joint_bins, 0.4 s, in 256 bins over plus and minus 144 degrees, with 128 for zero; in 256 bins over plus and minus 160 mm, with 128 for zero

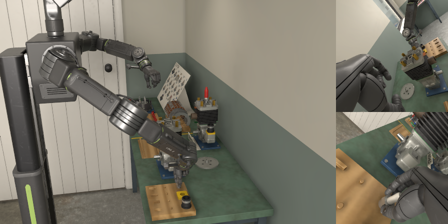R joints 61 41 -104 65 132 -42 -95, 482 -206 42, 0 0 -100, 1 100 0, 16, tips 13 25 104, 20 53 105, 6 54 105, -8 34 54, -18 33 49. L joints 79 80 -94 114 129 -37 -61, 447 227 314, 12 -29 -95, -35 88 -31, 18, tips 14 -18 90, 14 -60 91, 5 -36 62, -8 -34 55, -18 -32 50. Torso joints 855. Base. Camera 230 -1392 776, 17 93 -34, 98 -18 -2

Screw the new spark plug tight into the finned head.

129 129 128 131 127 128 130 2 128 125 129 128 128 128 128 128 129 128 128 127 128 128 126 128 128 128 128 128 128 128 58 128 128 128 128 128 128 128 128 128 128 128 128 128 128 128 128 128 128 128
